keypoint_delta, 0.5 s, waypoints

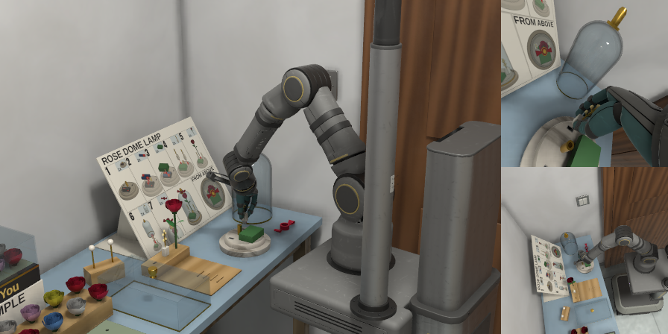R -33 792 1744, -18 98 9, 52 2 85, 7, tips 13 29 104, 20 49 105, 5 49 105. Base. Camera 867, -1 35 94, 100 2 0

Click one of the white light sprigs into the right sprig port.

R500513499501500506494500494t501517493i498491496m500492496
